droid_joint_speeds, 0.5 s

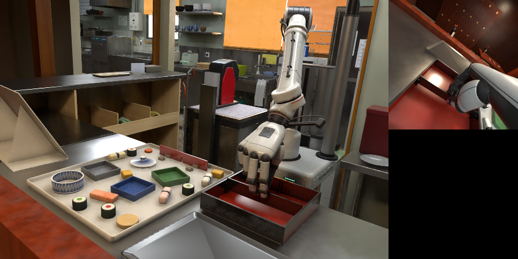R joints -24 -9 139 -60 21 67, 506 152 987, 7 1 -100, 100 -1 7, 0, tips 21 57 176, 33 77 178, 9 77 178, -14 61 79, -31 59 72. Torso joints 531. Base. Camera 1295 524 1407, -75 -60 -28, -64 77 5

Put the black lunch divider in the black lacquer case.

[0.00, 0.05, 0.02, -0.18, -0.05, 0.22, 1.00, 0.000, 0.000, 0.000, 0.000, 0.000, 0.000, 0.000, 0.000, 0.000, 0.000, 0.000, 0.000, 0.000, 0.000, 0.000, 0.000, 0.000, 0.000, 0.000]
